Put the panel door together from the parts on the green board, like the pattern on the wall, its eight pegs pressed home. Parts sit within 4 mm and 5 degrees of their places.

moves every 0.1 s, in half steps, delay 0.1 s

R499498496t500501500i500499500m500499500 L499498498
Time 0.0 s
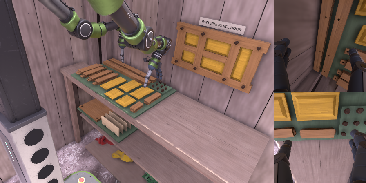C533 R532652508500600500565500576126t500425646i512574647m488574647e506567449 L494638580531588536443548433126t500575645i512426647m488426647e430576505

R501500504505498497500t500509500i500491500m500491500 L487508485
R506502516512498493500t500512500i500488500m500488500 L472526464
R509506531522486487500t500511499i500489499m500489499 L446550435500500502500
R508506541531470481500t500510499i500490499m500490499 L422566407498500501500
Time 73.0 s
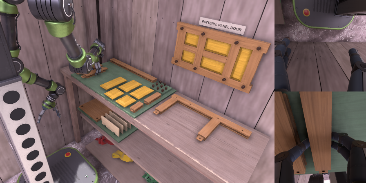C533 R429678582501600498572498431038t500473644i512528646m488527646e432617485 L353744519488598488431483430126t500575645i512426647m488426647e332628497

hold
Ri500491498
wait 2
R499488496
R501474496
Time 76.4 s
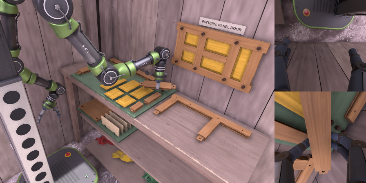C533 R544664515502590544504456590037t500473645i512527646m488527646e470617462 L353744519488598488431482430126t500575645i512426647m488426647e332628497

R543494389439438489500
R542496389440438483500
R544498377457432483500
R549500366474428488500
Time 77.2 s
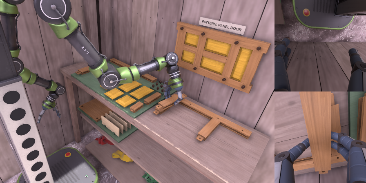C533 R560664477498600502440497580037t500473645i512527646m488527646e471618454 L353744519488598488431483430126t500575645i512426647m488426647e332628497

R534566453500486498500
R523566475
R512558486
R503546495
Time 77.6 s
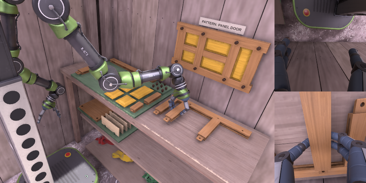C533 R567675464498600502428497569037t500473645i512527646m488527646e473618450 L353744519488598488431482430126t500575645i512426647m488426647e332628497

R499532498
R496518499
R498508500
hold
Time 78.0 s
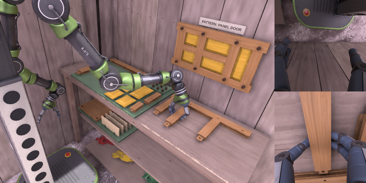C533 R568681463498600502428497569037t500473645i512527646m488527646e474617450 L353744519488598488431483430126t500575645i512426647m488426647e332628497

hold
hold
R499500504
R500500508
R505500514
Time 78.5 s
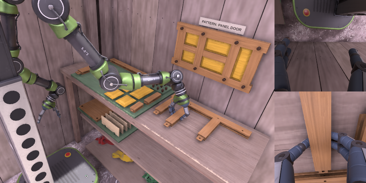C533 R568681464498600502428497569037t500473645i512527646m488527646e474617450 L353744519488598488431483430126t500575645i512426647m488426647e332628497

R508500516
R512500519
R514500520
R516498520
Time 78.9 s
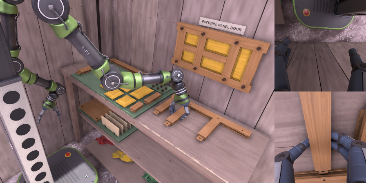C533 R569682465498600502428497569037t500473645i512527646m488527646e476616451 L353744519488598488431483430126t500575645i512426647m488426647e332628497

R518498521
R520498521
R518500519
R513500514
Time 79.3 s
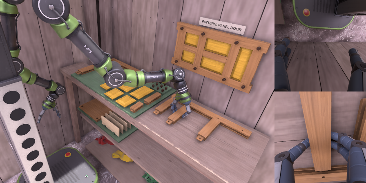C533 R572681469498600502428497569037t500473645i512527646m488527646e479613453 L353744519488598488431483430126t500575645i512426647m488426647e332628497

R508500510
hold
Rt500507499i500493498m500494499
Rt500502500i500498500m500498500
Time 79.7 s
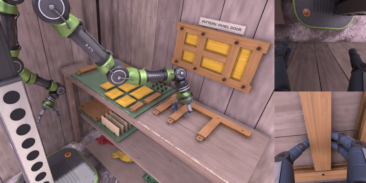C533 R574681471498600502428497569037t500473645i512527646m488527646e482611455 L353744519488598488431483430126t500575645i512426647m488426647e332628497

Rt500499500i500501500m500501500
Rt500498500i500502500m500502500
Rt500497500i500503500m500503500
Rt500496500i500504500m500504500
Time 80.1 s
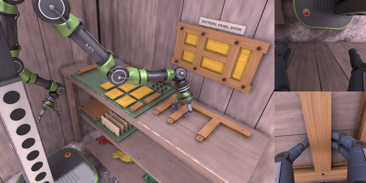C533 R574682471498600502428497569041t500470645i512529646m488529646e482611455 L353744519488598488431483430126t500575645i512426647m488426647e332628497

hold
hold
R498496500
R498490500
R498480500i500501500
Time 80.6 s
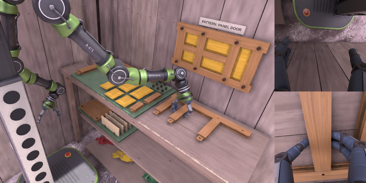C533 R574682471498600502428497569048t500467645i512532646m488532646e482611455 L353744519488598488431483430126t500575645i512426647m488426647e332628497

R498464500t500499500m500501500
R498448500
R498434500i500501500
R498430500
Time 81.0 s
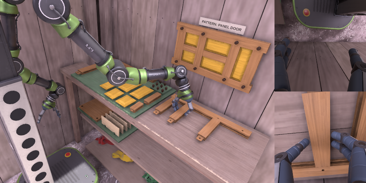C533 R574677471498600502428497569049t500466645i512532646m488532646e481612455 L353744519488598488431482430126t500575645i512426647m488426647e332628497

R498438500
R498452500
R498470500
hold
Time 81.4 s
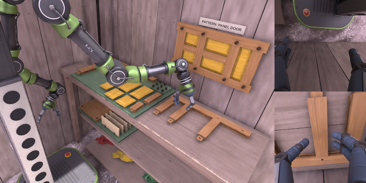C533 R574668471498600502428497569050t500466645i512533646m488533646e481612454 L353744519488598488431483430126t500575645i512426647m488426647e332628497

R498492500
hold
hold
hold
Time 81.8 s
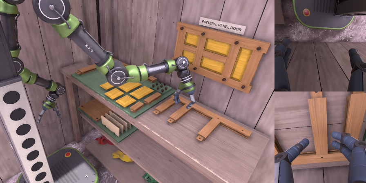C533 R574666471498600502428497569050t500466645i512533646m488533646e481612454 L353744519488598488431483430126t500575645i512426647m488426647e332628497

hold
hold
R496498501
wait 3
R488498516500508500500t500495500i500505500m500505500
R475498533500518500500t500493500i500507500m500507500
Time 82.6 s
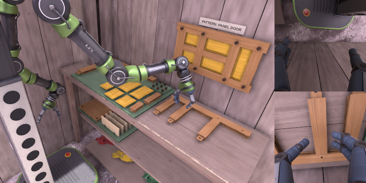C533 R574666471498600502428497569050t500466645i512533646m488533646e481612455 L353744519488598488431483430126t500575645i512426647m488426647e332628497

R455498565500534500500
R437496592500548500500
R421496614503560495500
R411496627507568487500
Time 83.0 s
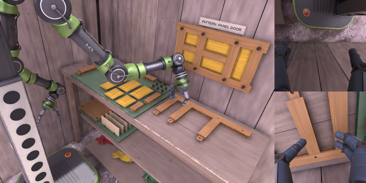C533 R567666482499600503442497581063t500460645i512539646m488539646e479612459 L353744519488598488431483430126t500575645i512426647m488426647e332628497

R409498630517570480500
R407498628525572473500
R408500624534572471500
R409498620539570475500
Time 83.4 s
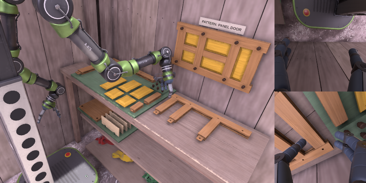C533 R554666503513599510477493597063t500460645i512540646m488539646e472614466 L353744519488598488431482430126t500575645i512426647m488426647e332628497

R409500614546568478500
R404500606551568486500
R398500599555566493500
R389500592555562501500
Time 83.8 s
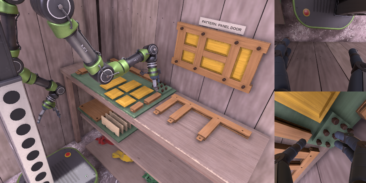C533 R539666522532591525512470595063t500460645i512540646m488539646e462619467 L353744519488598488431483430126t500575645i512426647m488426647e332628497

R381500590552556513500
R375500589548552522500
R371498590542546531500
R369498591536544538500
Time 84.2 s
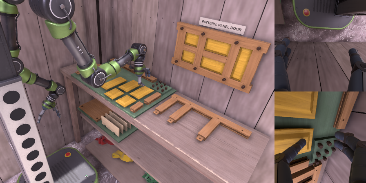C533 R521666537537584539541447574063t500460645i512540646m488539646e452623465 L353744519488598488431483430126t500575645i512426647m488426647e332628497

R370498594531544543500
R370498594524546547500
R372498592514550551500
R377496589506554553500
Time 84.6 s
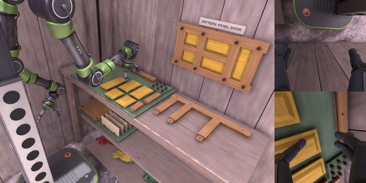C533 R500666553529585544569450552063t500460645i512540646m488539646e448623466 L353744519488598488431483430126t500575645i512426647m488426647e332628497

R380496588495558554500
R381496584485562552500
R378496579476566548500
R372496576471568544500
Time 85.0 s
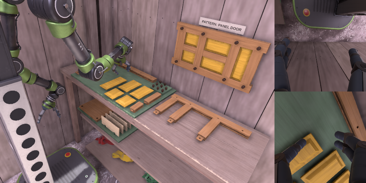C533 R483666565518591536591470530063t500460645i512540646m488539646e448620475 L353744519488598488431483430126t500575645i512426647m488426647e332628497

R366496570464570537500
R358496566462570530500
R350496564466570523500
R347496563473570516500
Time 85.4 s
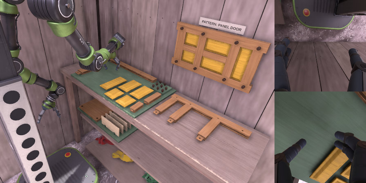C533 R459666578506599510599494491063t500460645i512540646m488539646e446614487 L353744519488598488431482430126t500575645i512426647m488426647e332628497

R345498561483570510500
R346498559493570504500
R352498557498566501500
R362496553502562500500
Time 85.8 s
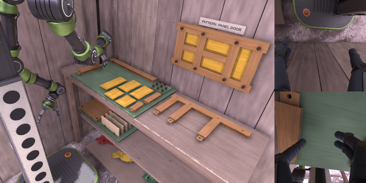C533 R434666588503600498589497454063t500460645i512540646m488539646e437610495 L353744519488598488431483430126t500575645i512426647m488426647e332628497

R389496543502550500500
R416498531504536501500
R453498517504522501500
R478498507
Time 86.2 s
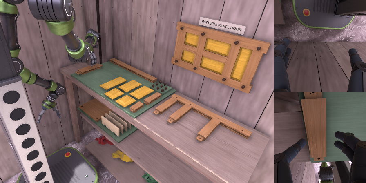C533 R417666595502600498574497433063t500460645i512540646m488539646e428608498 L353744519488598488431483430126t500575645i512426647m488426647e332628497

hold
hold
hold
hold
hold
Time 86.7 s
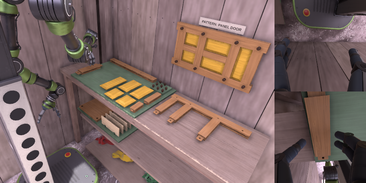C533 R415666596502600499572498430063t500460645i512540646m488539646e427608498 L353744519488598488431483430126t500575645i512426647m488426647e332628497

hold
R501500494
hold
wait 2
R500498498
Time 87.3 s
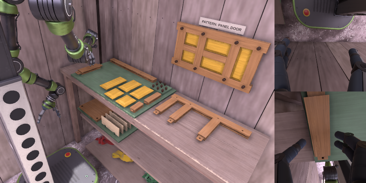C533 R415666596502600499572498430063t500460645i512540646m488539646e427608498 L353744519488598488431483430126t500575645i512426647m488426647e332628497

hold
R500500498
R500508498
R502520499498500501500
R502534499
R504544499
R502548499
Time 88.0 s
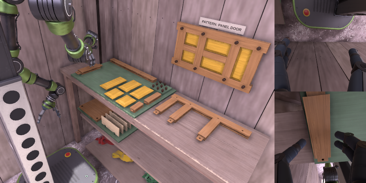C533 R416669596502600498572497430063t500460645i512540646m488539646e427607498 L353744519488598488431483430126t500575645i512426647m488426647e332628497

R502546499500498500500
R500536498
R501526496
hold
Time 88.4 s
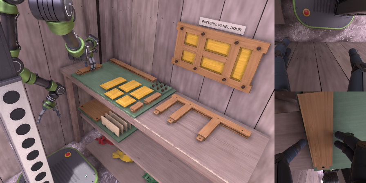C533 R416676596502600497572497431063t500460645i512540646m488539646e427606500 L353744519488598488431483430126t500575645i512426647m488426647e332628497

R501506496
hold
hold
hold
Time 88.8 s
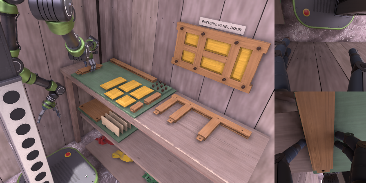C533 R416678596501600497572497431063t500460645i512540646m488539646e427606500 L353744519488598488431483430126t500575645i512426647m488426647e332628497

R499498498t500508500i500492500m500492500
Rt500512500i500488500m500488500
Rt500501500i500499500m500499500
R500498498t500503500i500499500m500498500
Rt500508498i500495499m500495499
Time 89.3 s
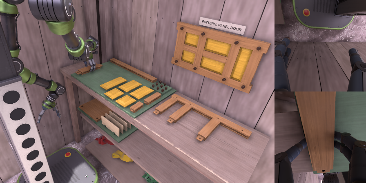C533 R416678596501600498572497431052t500465645i512534646m488534646e427606500 L353744519488598488431483430126t500575645i512426647m488426647e332628497

Rt500511498i500492499m500492499
R500492498i500492499m500492499
R500480498t500511498i500490498m500489498
R500458498
R499434498t500512498
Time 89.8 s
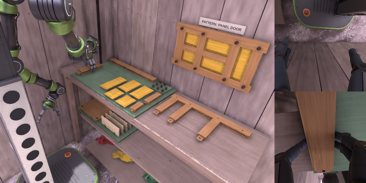C533 R416678596501600498572497431051t500466645i512534646m488534646e427606500 L353744519488598488431482430126t500575645i512426647m488426647e332628497

R499424496
R499428496
R501446496
hold
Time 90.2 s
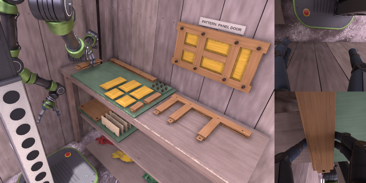C533 R416667596501600498572497431050t500466645i512534646m488533646e427607499 L353744519488598488431483430126t500575645i512426647m488426647e332628497

R500484498
hold
hold
hold
hold
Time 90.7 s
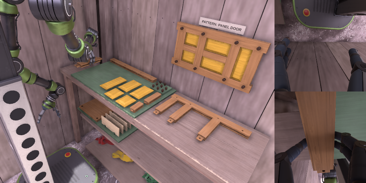C533 R416664596502600498572497431050t500466645i512534646m488533646e427607499 L353744519488598488431482430126t500575645i512426647m488426647e332628497

B500494500
B500482501
B501469501
B501457501
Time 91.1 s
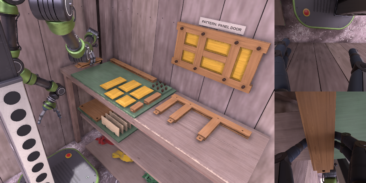C533 R418664594502600497572497431050t500466645i512534646m488533646e430607497 L356744516488598487431482429126t500575645i512426647m488426647e334628495

B501448501
B501440502
B502436502
B501435502
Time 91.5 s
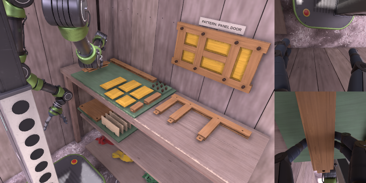C533 R436664577501600498573497431050t500466645i512534646m488533646e445608482 L373744500488598488432482429126t500575645i512426647m488426647e349628480

B501437501
B501441501
B501447501
B501456501
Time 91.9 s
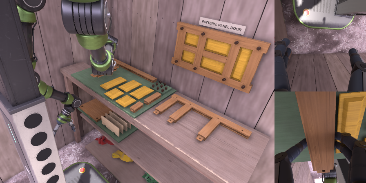C533 R455663559501600498573497432050t500466645i512534646m488533646e465607464 L393744482488598488432483429126t500575645i512426647m488426647e369628462

B501466501
B501479501
B500491501
hold
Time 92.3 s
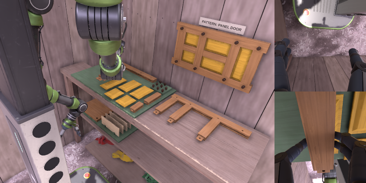C533 R464663550501600498573498432050t500466645i512534646m488533646e476607454 L402744473487598488432482429126t500575645i512426647m488426647e380628451

hold
hold
hold
hold
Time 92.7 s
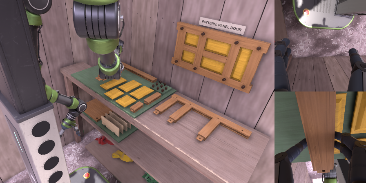C533 R463664552502600497573497432050t500466645i512534646m488533646e476607454 L401744473488598487432483429126t500575645i512426647m488426647e380628451

R503496495
hold
hold
hold
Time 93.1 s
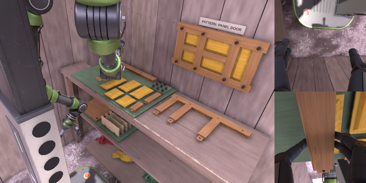C533 R464664551501600498573497432050t500466645i512534646m488533646e476607454 L402744473488598487432482429126t500575645i512426647m488426647e380628451

hold
hold
hold
R517498490500494500500
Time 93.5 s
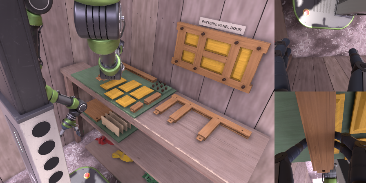C533 R463664551502600498573497432050t500466645i512534646m488533646e476607454 L401744473488598487432483429126t500575645i512426647m488426647e380628451

R537498482500484500500
R572498468500470500500
R604496455500456500500
R631496445502446500500
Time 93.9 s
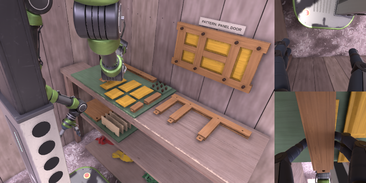C533 R470664549502600498580497439050t500466645i512534646m488533646e478608453 L401744473488598487432483429126t500575645i512426647m488426647e380628451

R645496439502440500500
R651498436500436500500
R651496436499436496500
R645496439495438478500
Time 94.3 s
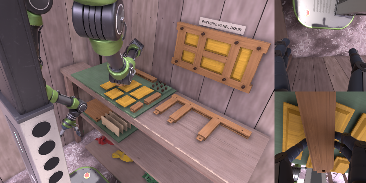C533 R493664539503600499595497468050t500466645i512534646m488533646e488610450 L402744473488598487432483429126t500575645i512426647m488426647e380628451

R636498441494440457500
R625498442495444443500
R622498439499444438500
R624498429504442439500
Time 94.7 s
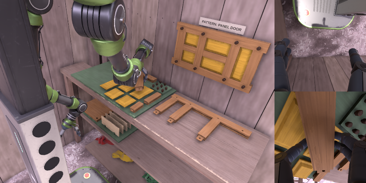C533 R515664530524597502597476501050t500466645i512534646m488533646e494610447 L402744473488598487432482429126t500575645i512426647m488426647e380628451

R630498416509438445500
R633498403511434453500
R635498395511430464500
R634498391508428475500
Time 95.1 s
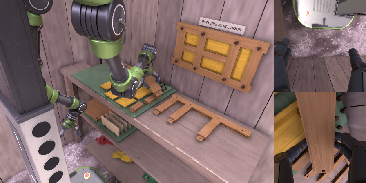C533 R537664518547586519581450530050t500466645i512533646m488533646e493619435 L402744473488598487432483429126t500575645i512426647m488426647e380628451

R632498390506428483500
R632498390504428491500
R631498392501428496500
R631498392499428498500
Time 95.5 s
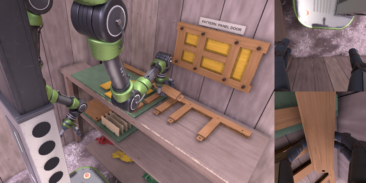C533 R558664501542581541559442556050t500466645i512533646m488533646e495624420 L402744473488598487432483429126t500575645i512426647m488426647e380628451

R633498392496428499500
R633498394491428502500
R631496392485428504500
R622496388476428506500
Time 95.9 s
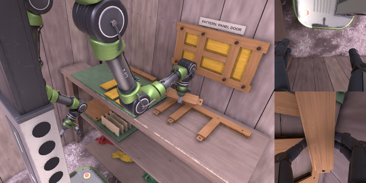C533 R579664484522582552533443576050t500466645i512533646m488533646e504623415 L402744473488598487432483429126t500575645i512426647m488426647e380628451

R612494379468430506500
R593494372460430505500
R577494369451432500500
R561494375441438496500
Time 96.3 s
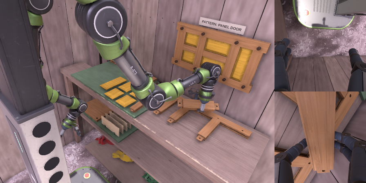C533 R595664468503590544506456590050t500466645i512533646m488533646e520616416 L402744473488598487432482429126t500575645i512426647m488426647e380628451

R553494383437444489500
R550494380442442484500
R554494371453438482500
R559496360472434489500
